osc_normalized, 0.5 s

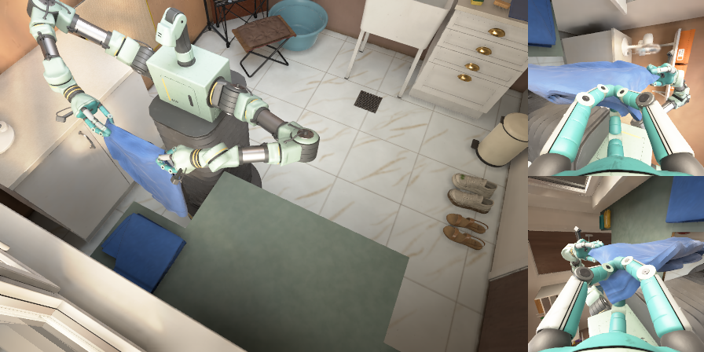R 409 -63 1281, 22 88 -41, -46 -28 -84, 0, tips 0 -4 146, 8 -1 147, -4 10 148. L 407 148 1249, 25 -88 -41, 46 -26 85, 1, tips 0 2 147, 4 -6 148, -12 -9 146. Base. Camera 755 736 2183, -43 -24 -87, -48 88 0

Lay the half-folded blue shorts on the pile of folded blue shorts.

[-0.001, 0.001, -0.002, 0.000, 0.000, 0.000, 0.34, 0.000, 0.000, 0.000, 0.000, 0.000, 0.000, 0.000, 0.000, 0.000, -0.001, 0.000, -0.002, 0.000, 0.000, 0.000, 0.42, 0.000, 0.000, 0.000, 0.000, 0.000, 0.000, 0.000, 0.000, 0.000, 0.000, 0.000, 0.000]
